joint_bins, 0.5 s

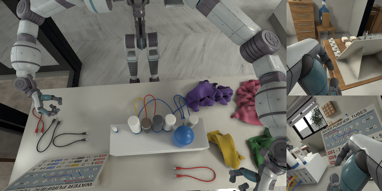R joints -27 66 16 97 -23 46 142, 475 -481 181, 9 90 -43, 99 -1 17, 11, tips 24 36 133, 26 81 135, 8 54 93. L joints 74 47 -63 60 102 -46 7, 892 350 227, -1 -59 -81, -100 2 -1, 11, tips 24 -36 134, 26 -81 135, 9 -55 93. Torso joints 553. Base. Camera 806 22 970, -43 -3 -90, 4 100 -5

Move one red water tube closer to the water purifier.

129 128 127 127 128 128 128 24 128 128 128 128 128 128 128 128 128 105 107 137 92 142 141 87 25 128 128 128 128 128 128 128 128 128 129 128 128 128
